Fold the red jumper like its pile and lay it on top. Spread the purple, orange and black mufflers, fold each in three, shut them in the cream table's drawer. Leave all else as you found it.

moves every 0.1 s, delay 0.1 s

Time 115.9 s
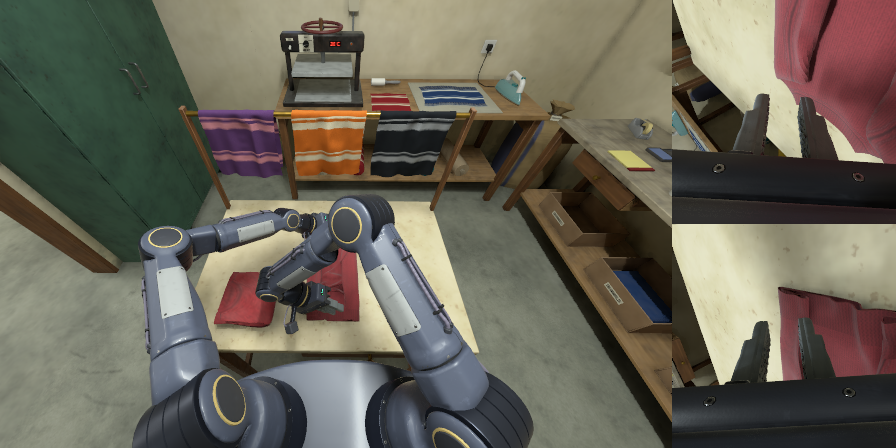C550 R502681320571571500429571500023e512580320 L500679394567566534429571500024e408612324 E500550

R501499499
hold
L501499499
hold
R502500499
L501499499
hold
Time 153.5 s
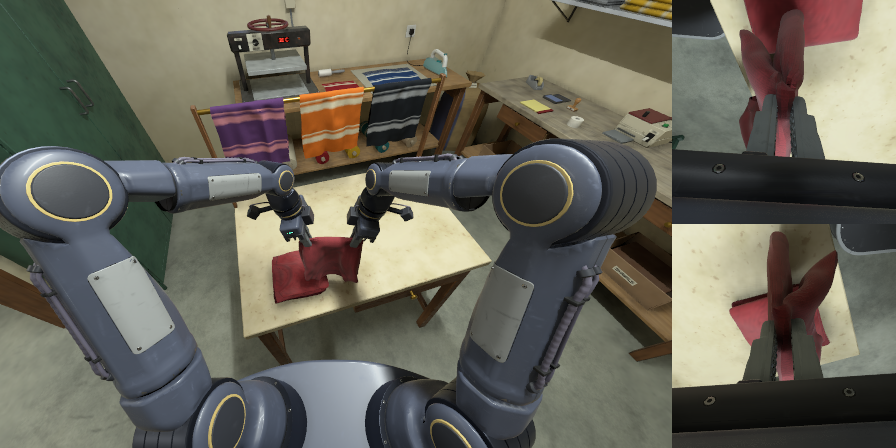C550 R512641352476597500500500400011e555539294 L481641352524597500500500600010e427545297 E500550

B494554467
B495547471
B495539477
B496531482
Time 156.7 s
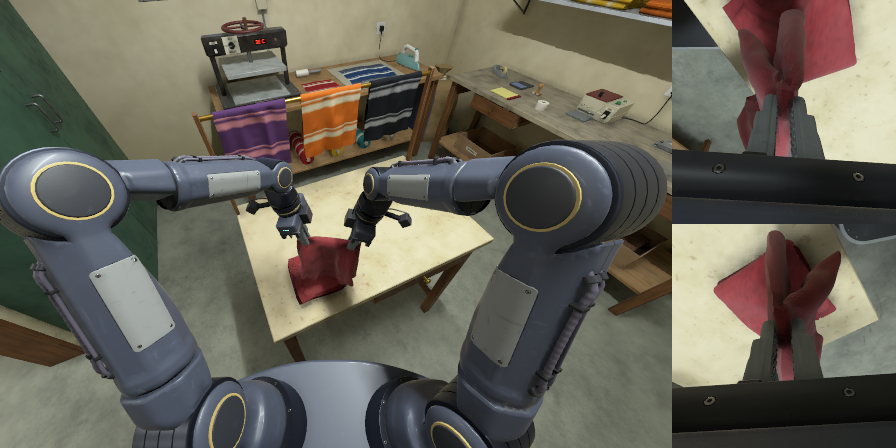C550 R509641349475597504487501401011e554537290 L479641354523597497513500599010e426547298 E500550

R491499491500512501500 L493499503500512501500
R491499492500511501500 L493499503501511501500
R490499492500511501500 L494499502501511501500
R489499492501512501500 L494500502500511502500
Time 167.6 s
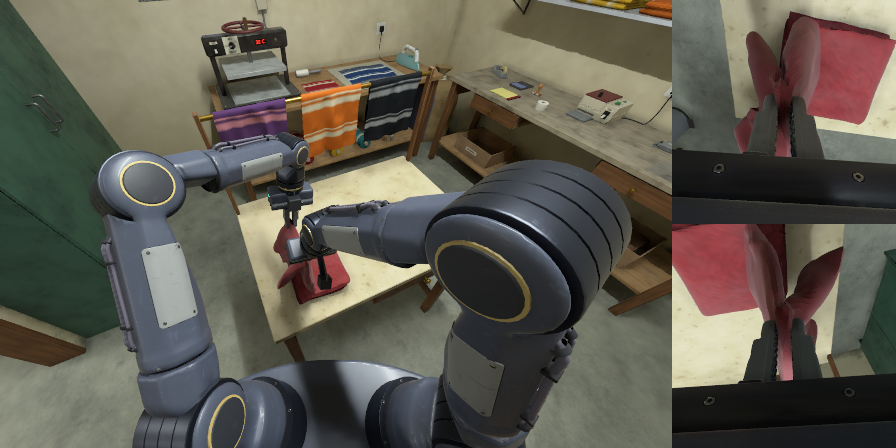C550 R476639337473592529409485461010e528534273 L465639365491598485591514539010e429556310 E500550

R476498489502500497500 L476498489502500497500
R475499488502500497500 L475499489501500497500
R474499488501500497500 L474499488501500497500
R479500490501500498500 L479499490501501498500e483497486
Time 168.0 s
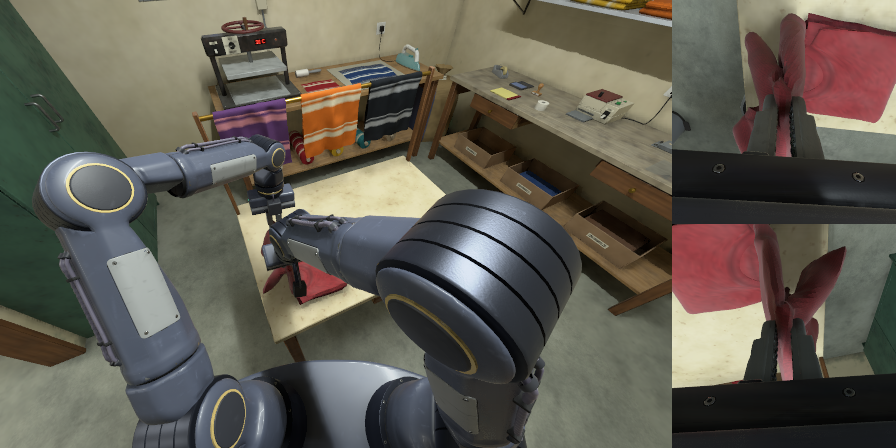C550 R466638333478592531408491461010e518536267 L454638361496599487592509539010e421552303 E500550

R486500493501500499500 L485499493501501498500
R493499496 L493499496500500499500
R499499498
hold
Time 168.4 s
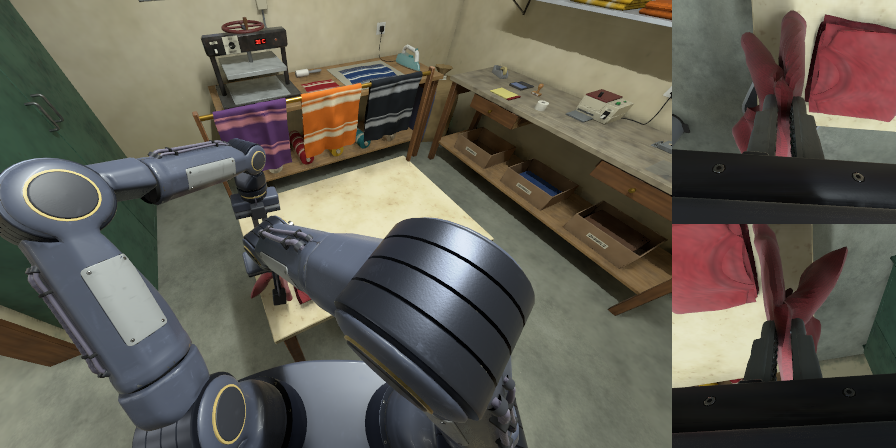C550 R460638331479592532408493461010e515537265 L448638359498599488592507539010e418552300 E500550

hold
hold
hold
hold
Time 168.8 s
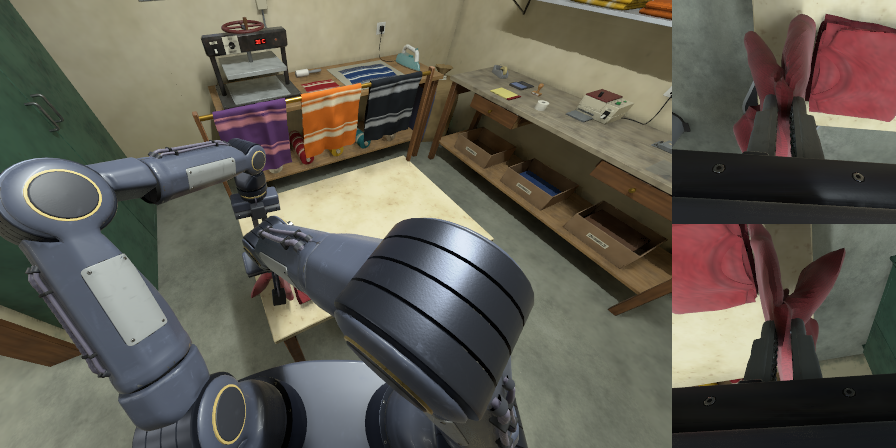C550 R460638330479592532408493461010e515537265 L448638358498599487592507539010e418552300 E500550

R502498499 L502499499
hold
hold
hold
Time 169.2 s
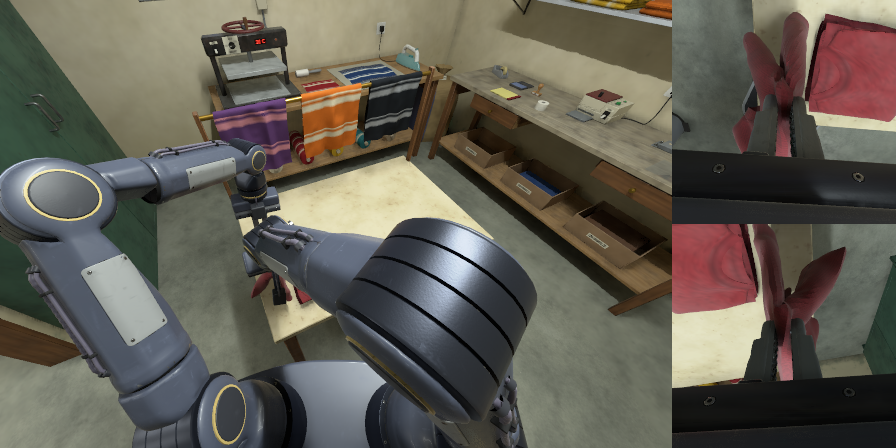C550 R460638330479592532408493461010e516537265 L449638358498599487592507539010e418552300 E500550

hold
hold
hold
hold
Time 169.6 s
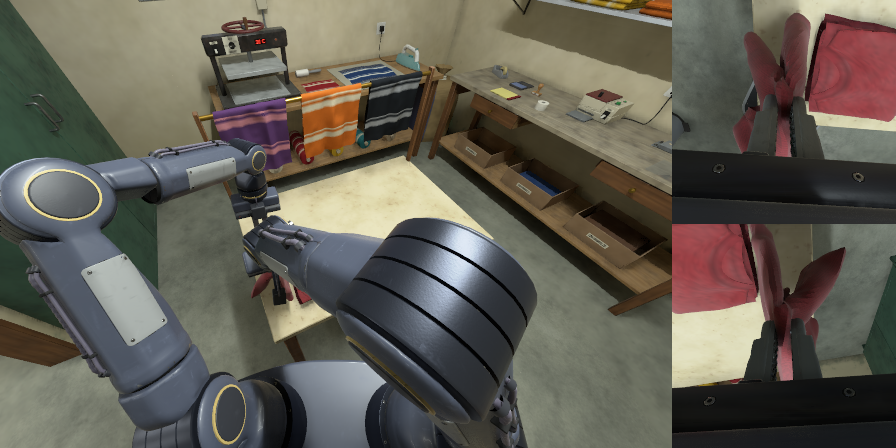C550 R460638330479592532408493461010e516537265 L449638358498599487592507539010e418552300 E500550

hold
hold
hold
hold
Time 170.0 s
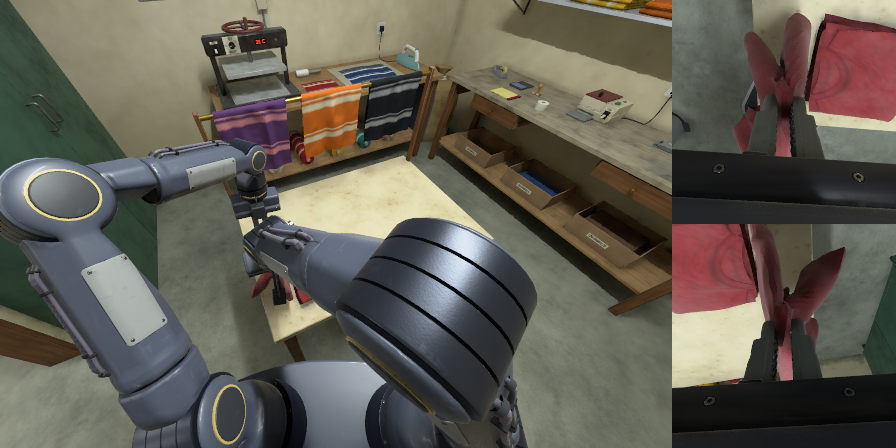C550 R460638330479592532408493461010e516537265 L449638358498599487592507539010e418552300 E500550

hold
hold
hold
hold
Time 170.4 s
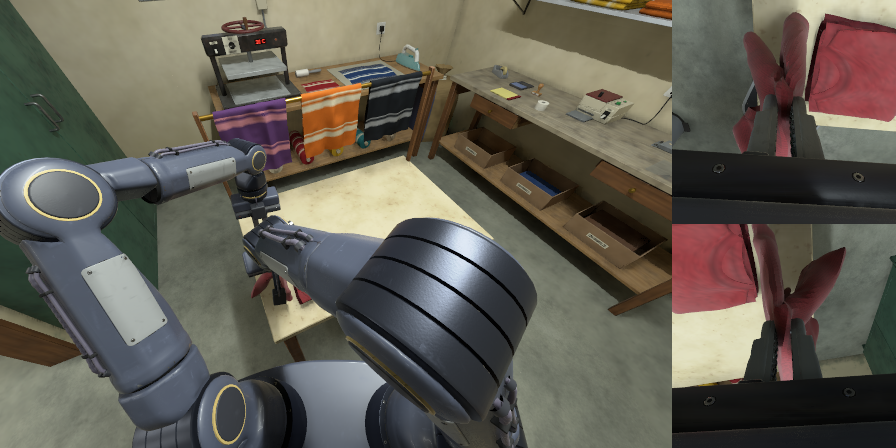C550 R460638330479592532408493461010e516537265 L449638358498599487592507539010e418552300 E500550

hold
hold
hold
hold
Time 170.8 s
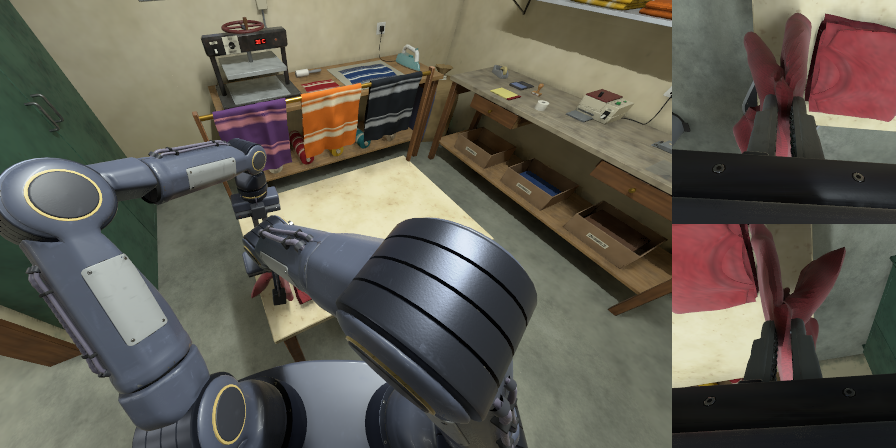C550 R460638330479592532408493461010e516537265 L449638358498599487592507539010e418552300 E500550

hold
hold
hold
hold
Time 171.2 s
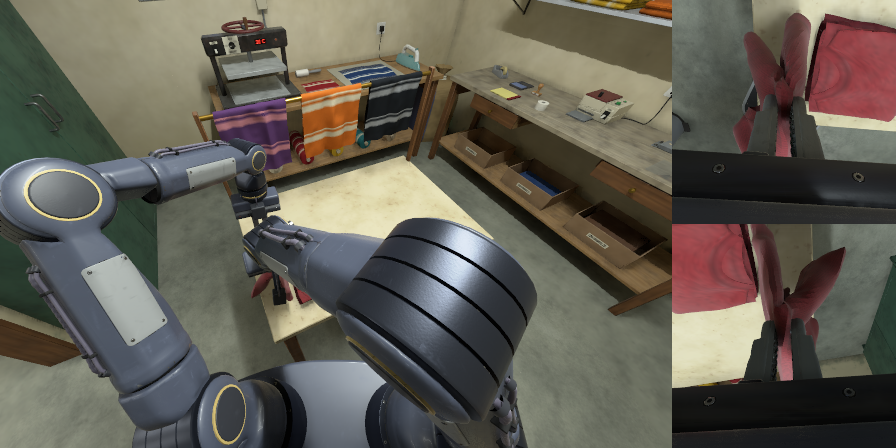C550 R460638330479592532408493461010e516537265 L449638358498599487592507539010e418552300 E500550

hold
R501505499 L501504499500500501500
R501510499499500502500 L501509499500500502500
R501514499498500504500 L501514499499500504500
R502515499498500505500 L502516499498500505500
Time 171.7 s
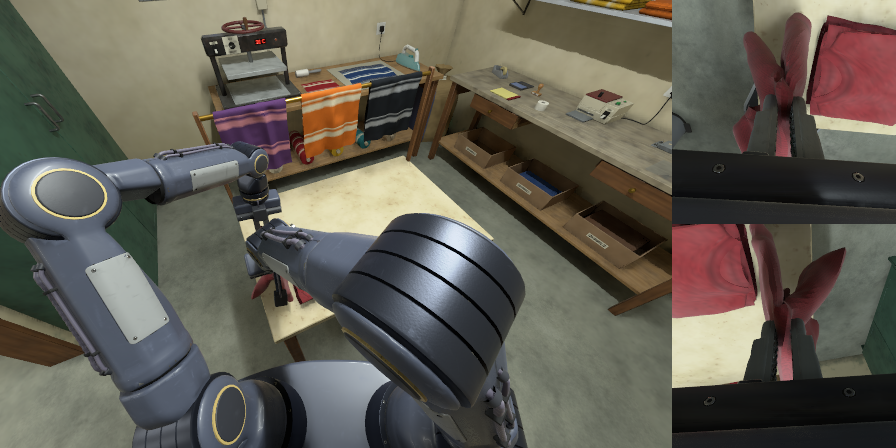C550 R460642331477592531408490461010e515538268 L449642359495599487592510539010e419553302 E500550

R503515500498500506500 L503515499498500506500
R504512500498500506500 L504511500498500506500
R507507501498500505500 L507507502498500505500
R511504502498500505500 L511504503498501505500
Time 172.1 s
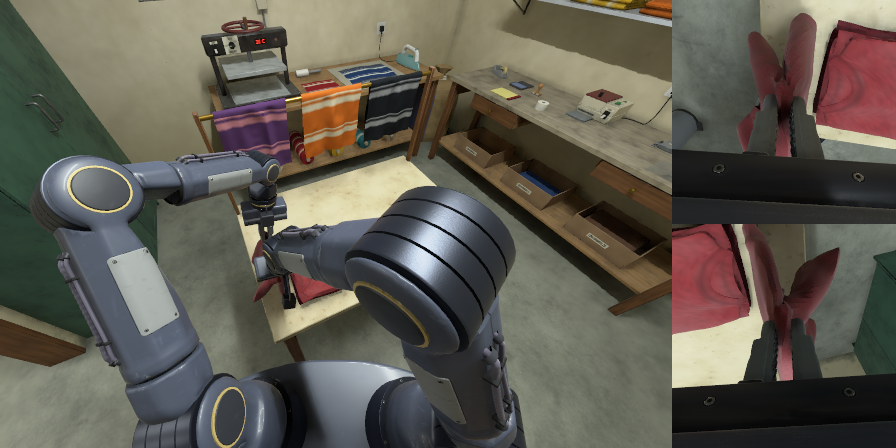C550 R462647331469591528410481462010e518538275 L450647359487598483590519538010e423556308 E500550

R515502505498500505500 L514502505498501505500
R518503506498501505500 L517502505498500505500
R518503506498501505500 L518503506499500505500
R516503505498500504500 L517503506499500505500
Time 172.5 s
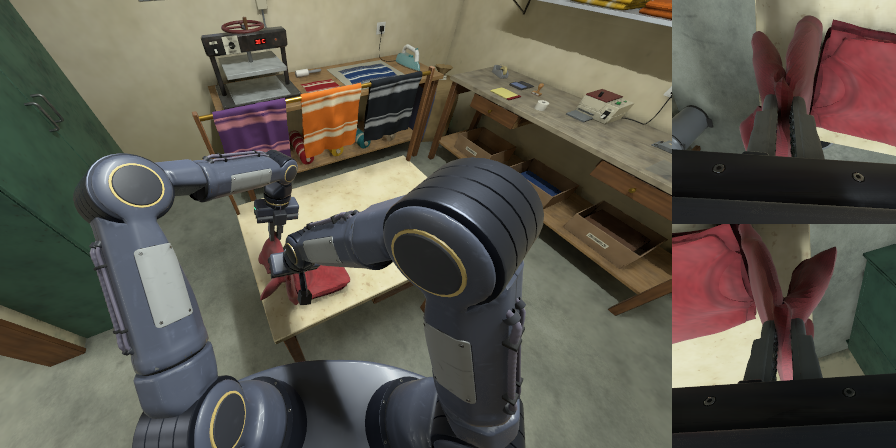C550 R468649334463589525411474463010e527537283 L456649362480596480589526537010e429559314 E500550

R516503505499500504500 L516503505499500504500
R516503505499500504500 L515503505499500503500
R515503505499500503500 L515503504499500503500
R515504504499500503500 L515504505499500503500
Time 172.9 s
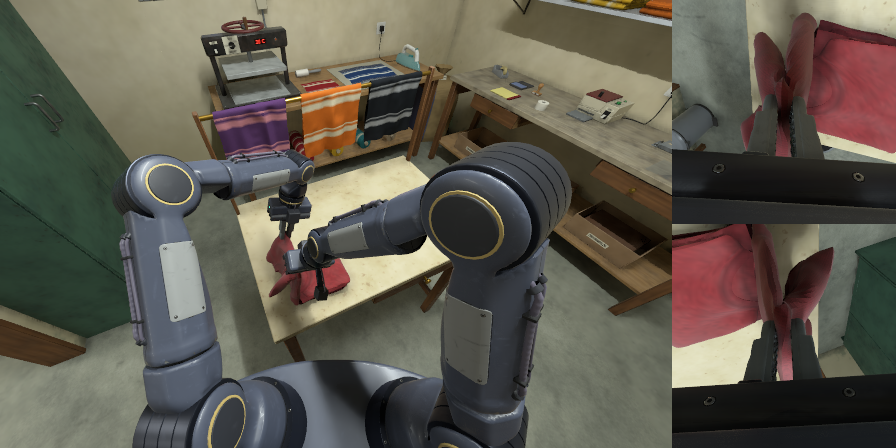C550 R475651336459588524412469463010e536538290 L463651364475594478587531537010e436563318 E500550

R512503503499500502500 L512503503499500503500
R508501502499500502500 L508502502
R504500500 L504500500
hold
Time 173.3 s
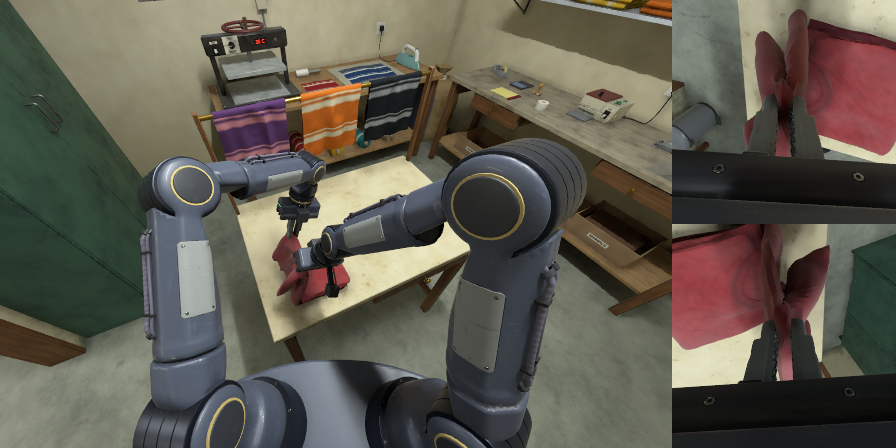C550 R478652338456587522413466464010e542539293 L466652366473594477587534537010e440565321 E500550

L500499499
hold
hold
hold
R500499499
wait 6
R504500501500500501500 L504500500499500501500
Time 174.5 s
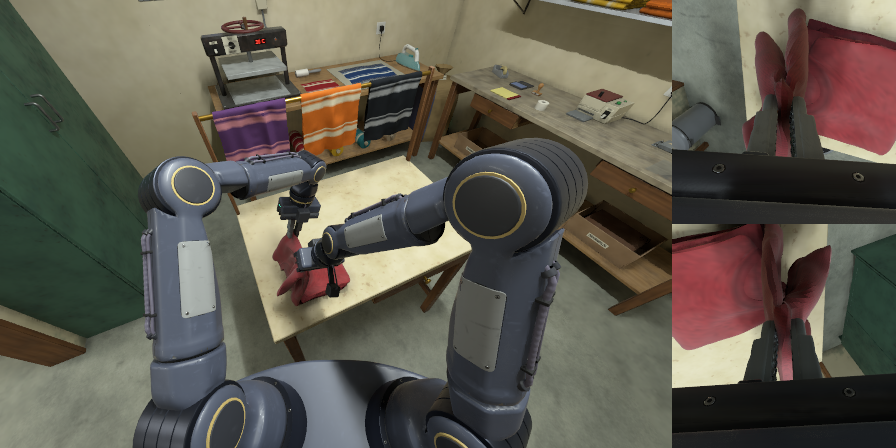C550 R478652338456587522413466464010e542539293 L466652366473594478587534537010e440565321 E500550

R508501502 L508501502499500502500
R512503504499500502500 L512503504499501502500
R514504504499500503500 L514504505499501503500
R515505505499500503500 L515505505499500503500
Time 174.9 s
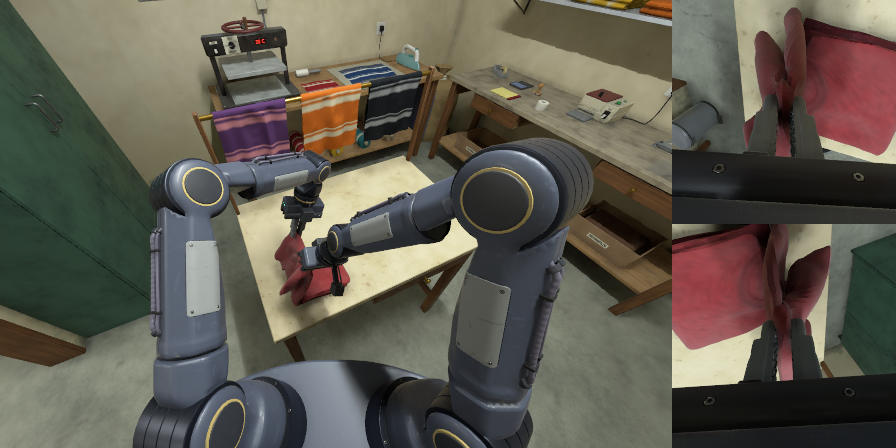C550 R482653339455586522414464464010e548541297 L470653367471593476586536536010e445569324 E500550

R515505505499500503500 L515505504499500503500
R514506504499500503500 L514506504
R513506504499500503500 L513507505500500502500
R513507504499500502500 L513507505500500503500
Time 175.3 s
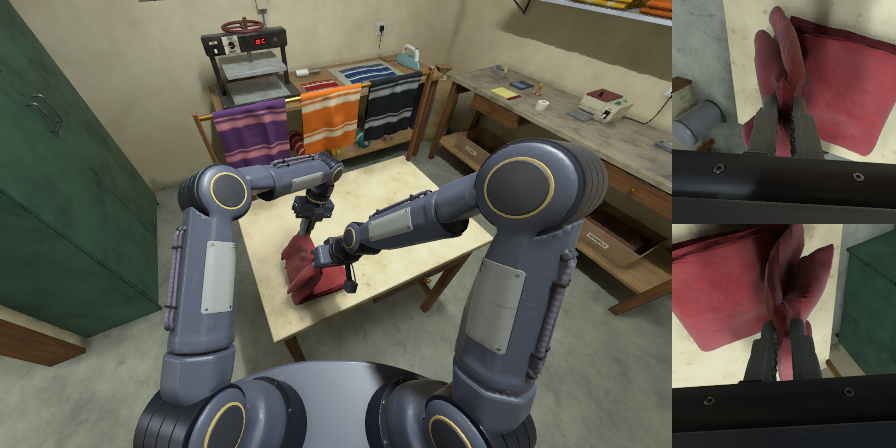C550 R488656342451585520416460464010e557544302 L476656370468591475585539535010e452574326 E500550

R513508505 L513508504
R513510504499500501500 L513509504500500501500
R512510504 L512510504499500501500
R512511504500500502500 L512511504
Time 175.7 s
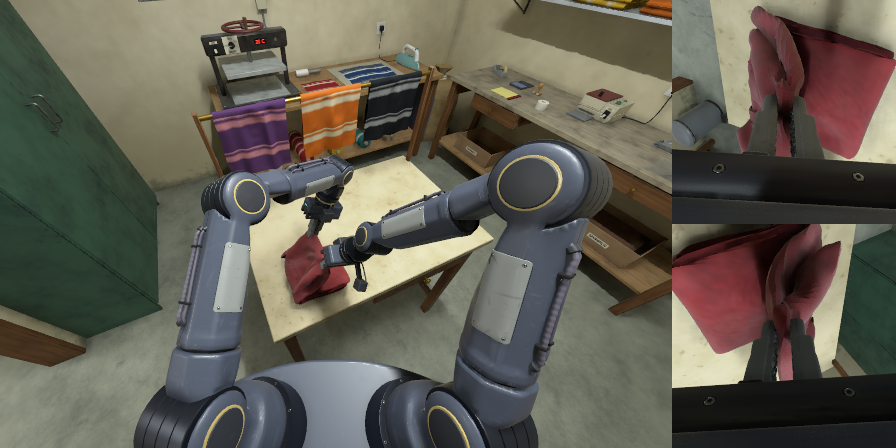C550 R493660344450584519416458465010e563548306 L481660372466590474584542535010e458580329 E500550

R512511504 L512511503500500502500
R511512503 L510511503
R509512503500500501500 L509512503
R508513502 L508513503
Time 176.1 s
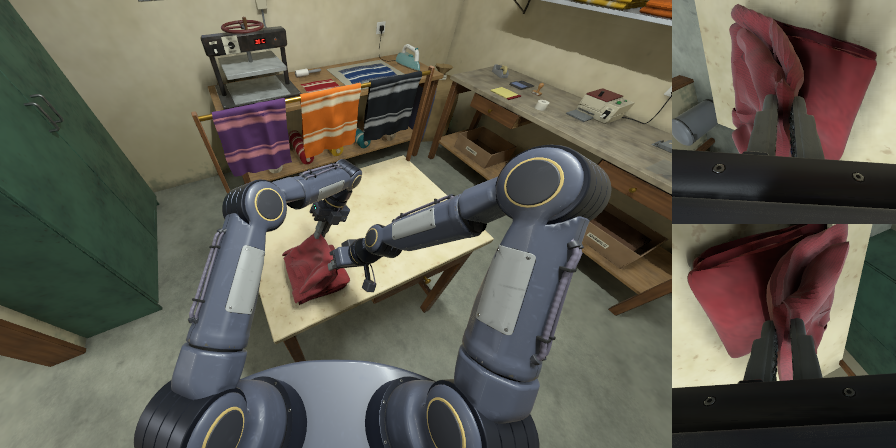C550 R498665346448583519417457465010e569554311 L486665374464589474583544535010e464586331 E500550

R508514502 L508514502
R508514502 L507515502
R507514502 L507515502
R507515502 L507515501
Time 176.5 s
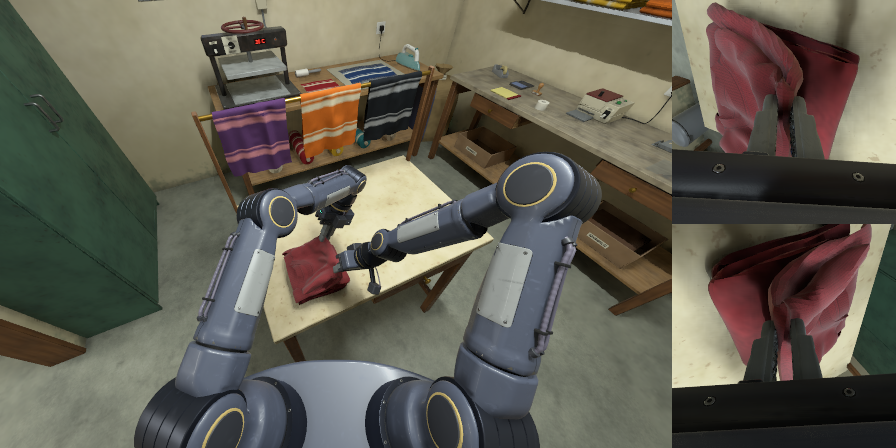C550 R501670347448583519417456465010e572558314 L489670375464589474583544535010e467591331 E500550

R506515502 L506515501
R506515502 L506515502
R506515502 L506514502
R505512501 L504511500
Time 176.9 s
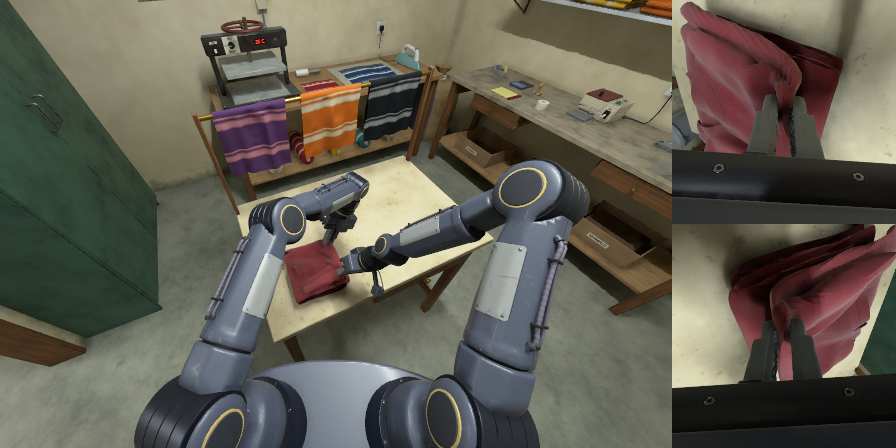C550 R504678349448583519417456465010e576566318 L493678377464589474583544535010e472599332 E500550

R503508500 L502508500
L501504500
hold
hold
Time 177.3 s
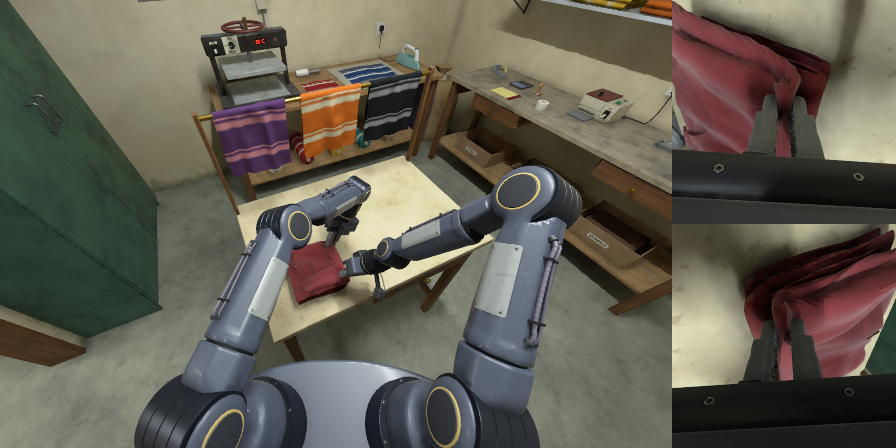C550 R505681349447583519418456465010e577568319 L494681377464589474583544535010e473601332 E500550

hold
R502502500 L501501499
R503503501 L503503500
R504503501 L504504501
R505504501500500499510 L504504501500500500510
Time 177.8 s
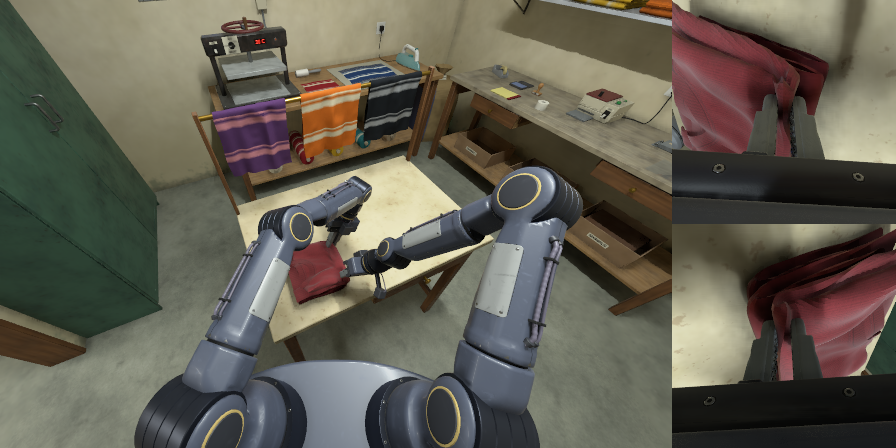C550 R506681350447583519418455465011e578569320 L495681378464589474583544535010e475603332 E500550

R504504501500500499507 L503503500500500499508
hold
hold
hold
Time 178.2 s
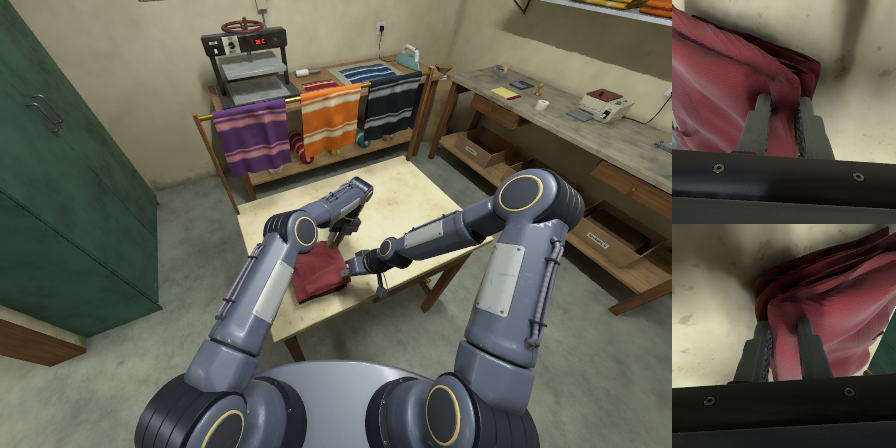C550 R507682350447583519418456465019e578569320 L496682378464589473583544535019e475605332 E500550

hold
R499500499500500499509 L499500499500500500509
hold
R499499499 L499499498
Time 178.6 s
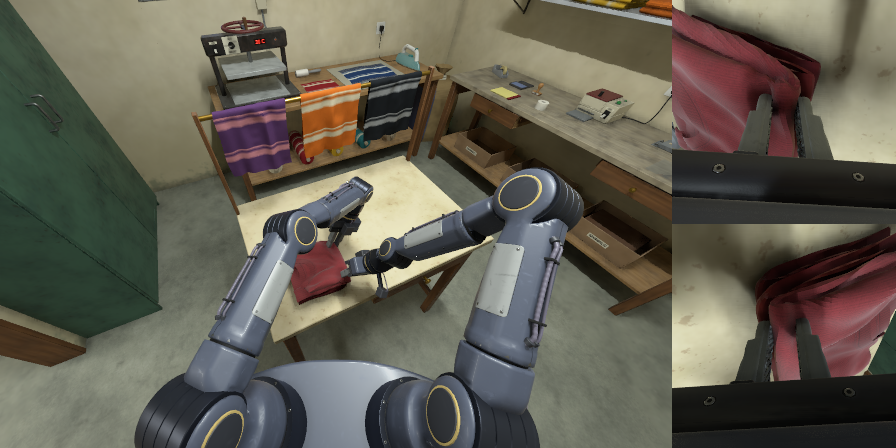C550 R507682350448583519417456465018e578569320 L496682378464589473583544535019e476605332 E500550

hold
L499499499
hold
R499500499500500500508 L499499499500501500508
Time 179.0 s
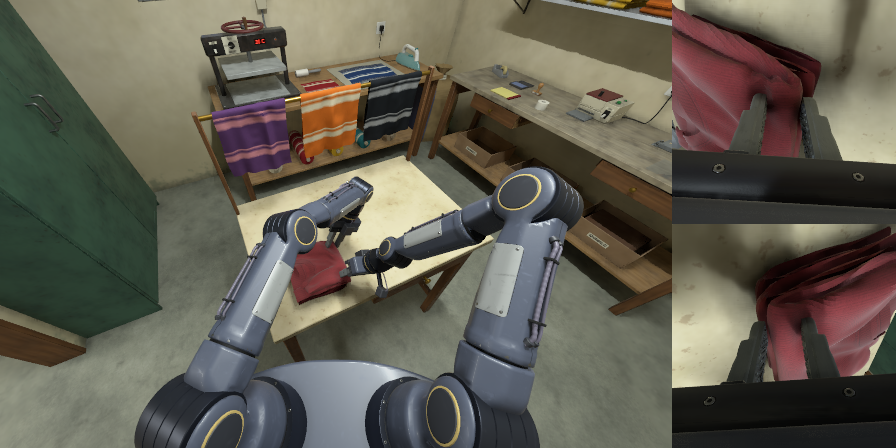C550 R507682350448583519417456465028e578569320 L496682378464589473583544535028e475605332 E500550

R500498499 L500498499
R501496500 L501496499
R503492500 L503493500
R505489501 L505488501
